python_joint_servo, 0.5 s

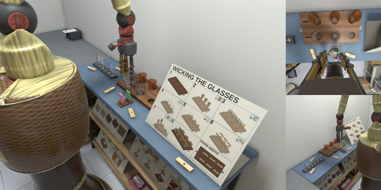R joints 17 9 44 108 1 18 -3, 428 -120 156, 0 1 -100, -27 -96 -1, 47. Torso joints 363. Camera -273 -730 666, 66 49 -57, 60 -80 1
arm.servo_j([0.301, 0.165, 0.773, 1.880, 0.022, 0.320, -0.050])
arm.gripper.move(0.047)
torso.move(0.363)

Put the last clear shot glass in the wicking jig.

arm.servo_j([0.485, 0.337, 0.733, 1.685, 0.002, 0.383, -0.214])
arm.gripper.move(0.044)
